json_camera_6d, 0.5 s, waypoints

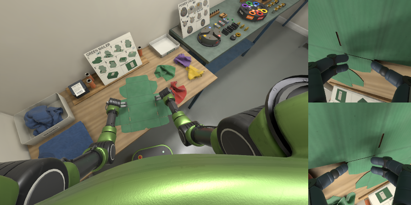R 53 -37 1088, -40 15 90, -89 16 -42, 47, tips 0 -33 130, 12 31 131, -12 31 131. L -274 29 1059, 26 2 97, -95 21 25, 47, tips 0 33 130, 12 -31 131, -12 -31 131. Base. Camera 1786, 0 -42 -91
{"right": {"position": [0.053, -0.037, 1.088], "rotation": [0.203, 0.977, -0.070, -0.892, 0.155, -0.425], "gripper": 0.047, "thumb": [0.000, -0.033, 0.130], "index": [0.012, 0.031, 0.131], "middle": [-0.012, 0.031, 0.131]}, "left": {"position": [-0.274, 0.029, 1.059], "rotation": [0.193, 0.978, -0.073, -0.946, 0.206, 0.251], "gripper": 0.047, "thumb": [0.000, 0.033, 0.130], "index": [0.012, -0.031, 0.131], "middle": [-0.012, -0.031, 0.131]}, "base": [0.000, 0.000, 0.000]}

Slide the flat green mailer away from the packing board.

{"right": {"position": [0.053, -0.033, 1.090], "rotation": [0.200, 0.977, -0.075, -0.891, 0.150, -0.428], "gripper": 0.048, "thumb": [0.000, -0.034, 0.130], "index": [0.012, 0.031, 0.131], "middle": [-0.012, 0.031, 0.131]}, "left": {"position": [-0.274, 0.032, 1.060], "rotation": [0.197, 0.977, -0.082, -0.944, 0.212, 0.254], "gripper": 0.048, "thumb": [0.000, 0.033, 0.130], "index": [0.012, -0.031, 0.131], "middle": [-0.012, -0.031, 0.131]}, "base": [-0.012, 0.011, 0.000]}
